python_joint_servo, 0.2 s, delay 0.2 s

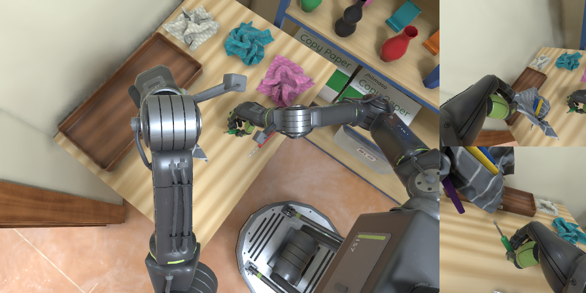R joints 35 41 -36 122 -148 84 -108, 491 -156 78, 11 37 -92, 96 -26 1, 9, tips 15 36 124, 21 59 125, 4 60 125, -13 54 122, -27 57 109. L joints 104 3 -54 57 66 -94 25, 578 -34 396, 0 -4 -100, -90 44 -1, 0, tips 16 -44 122, 21 -57 125, 4 -54 124, -12 -52 122, -27 -54 109. Torso joints 382. Base. Camera 375 97 933, 14 -21 -97, -81 -59 1
right.servo_j([0.619, 0.717, -0.632, 2.136, -2.577, 1.466, -1.880])
right.gripper.move(0.009)
right.move_thumb(0.015, 0.036, 0.124)
right.move_index(0.021, 0.059, 0.125)
right.move_middle(0.004, 0.060, 0.125)
right.move_ring(-0.013, 0.054, 0.122)
right.move_little(-0.027, 0.057, 0.109)
left.servo_j([1.820, 0.046, -0.939, 1.000, 1.145, -1.633, 0.438])
left.gripper.move(0.000)
left.move_thumb(0.016, -0.044, 0.122)
left.move_index(0.021, -0.057, 0.125)
left.move_middle(0.004, -0.054, 0.124)
left.move_ring(-0.012, -0.052, 0.122)
left.move_little(-0.027, -0.054, 0.109)
torso.move(0.382)
base.move(0.000, 0.000, 0.000)

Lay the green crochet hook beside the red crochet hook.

right.servo_j([0.756, 0.730, -0.760, 2.170, -2.583, 1.704, -1.990])
right.gripper.move(0.000)
right.move_thumb(0.016, 0.043, 0.122)
right.move_index(0.021, 0.054, 0.123)
right.move_middle(0.004, 0.058, 0.124)
right.move_ring(-0.013, 0.055, 0.122)
left.move_thumb(0.017, -0.051, 0.119)
left.move_index(0.020, -0.051, 0.123)
left.move_middle(0.004, -0.053, 0.123)
left.move_ring(-0.012, -0.053, 0.122)
left.move_little(-0.027, -0.053, 0.109)
